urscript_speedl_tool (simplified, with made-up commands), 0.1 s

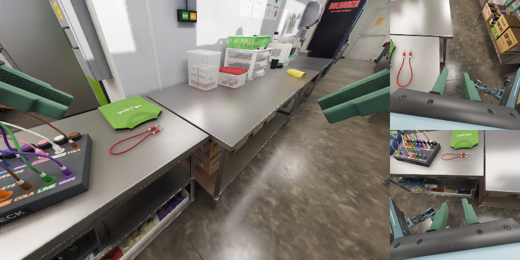R 208 91 177, -61 72 33, 47 0 88, 32. L -205 86 178, 62 71 33, 48 0 -88, 32. Base. Head 0 37. Camera 1283, 0 60 80, 100 0 0

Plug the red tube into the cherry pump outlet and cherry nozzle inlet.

right: speedl(in_tool([0.000, 0.000, 0.000, 0.00, 0.00, 0.00]), a=5)
right: rq_move(180)
left: speedl(in_tool([0.000, 0.000, 0.000, 0.00, 0.00, 0.00]), a=5)
left: rq_move(180)
set_base([0.013, -0.043, -0.08])
set_head([0.00, 0.00])
